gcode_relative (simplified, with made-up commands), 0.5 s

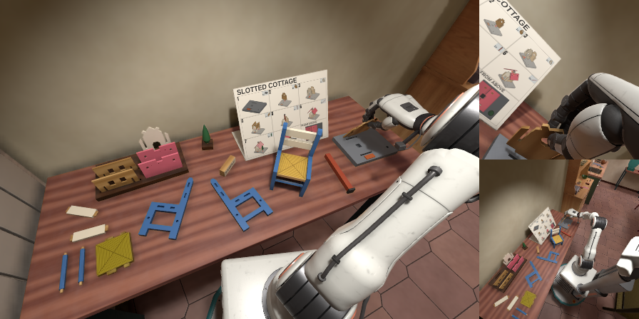R 605 -430 170, 52 -5 -85, 84 23 49, 1, tips 21 54 176, 33 76 178, 8 77 178, -15 61 80, -31 60 72. Base. Camera 17 146 726, 63 -6 -78, -10 -99 0

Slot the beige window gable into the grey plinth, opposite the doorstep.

G91 G1 X1.5 Y-0.2 Z-11.7 A0.0 B0.0 C0.0 S0.3
